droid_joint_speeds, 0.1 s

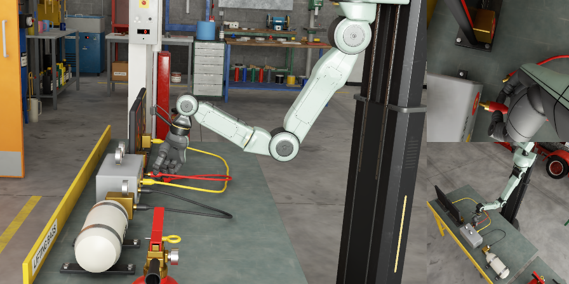R joints 23 21 96 1 -103 112, 641 -202 45, 60 37 -71, -42 -61 -67, 5, tips 21 38 129, 24 70 131, 8 55 76, -14 52 67. Torso joints 636. Base. Camera 1217 1475 632, -41 -88 -25, -91 41 5

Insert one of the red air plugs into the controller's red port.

[-0.01, 0.07, -0.14, -0.01, 0.07, 0.01, 1.00, 0.000, 0.000, 0.000, 0.000, 0.000, 0.000, 0.000, 0.000, 0.000, 0.000, 0.000, 0.000, 0.000, 0.000, 0.000, 0.00]
